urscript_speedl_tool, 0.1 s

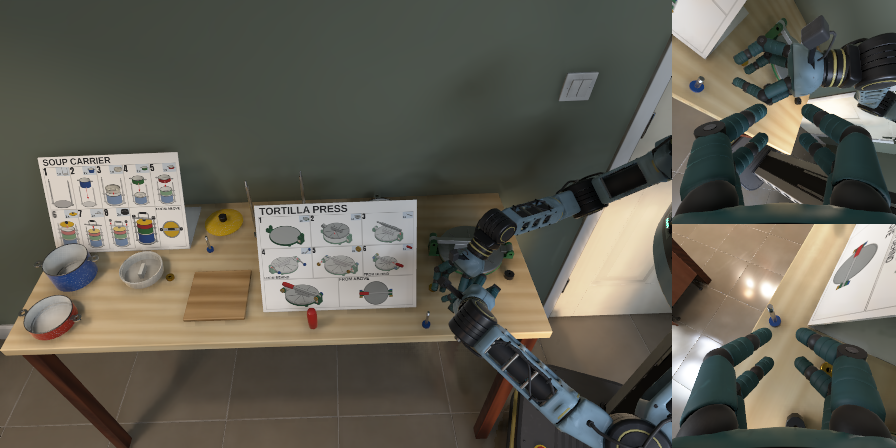R 247 1001 729, -54 77 -33, -47 4 88, 24, tips 19 -20 131, 19 20 131, -19 20 131, -19 -20 131. L 287 895 645, 27 62 74, 64 -69 35, 35, tips 19 26 131, 19 -26 131, -19 -26 131, -19 26 131. Base. Camera 1080, -3 71 70, 100 4 0

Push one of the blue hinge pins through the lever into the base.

speedl(in_tool([0.007, -0.009, 0.006, -0.02, 0.09, 0.01]), a=5) # right
rq_move(200) # right
set_thumb([0.000, 0.000, 0.000]) # right
set_index([0.000, 0.000, 0.000]) # right
set_middle([0.000, 0.000, 0.000]) # right
set_ring([0.000, 0.000, 0.000]) # right
speedl(in_tool([0.000, 0.000, 0.000, 0.00, 0.00, 0.00]), a=5) # left
rq_move(175) # left
set_thumb([0.000, 0.000, 0.000]) # left
set_index([0.000, 0.000, 0.000]) # left
set_middle([0.000, 0.000, 0.000]) # left
set_ring([0.000, 0.000, 0.000]) # left
set_base([0.000, 0.000, 0.00])
